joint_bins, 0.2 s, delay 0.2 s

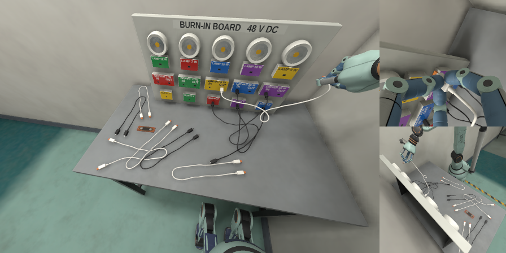R joints 26 -13 106 34 32 142, 508 -157 1086, 74 -10 -66, -65 9 -75, 6, tips 0 -7 141, 12 4 144, -13 3 144. Torso joints 87. Base. Head 10 54. Camera 74 222 1324, 58 10 -80, 17 -99 0

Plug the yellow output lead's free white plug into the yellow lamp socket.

129 129 127 130 129 126 0 128 128 128 128 128 128 128 128 128 128 122 147 128 128 128
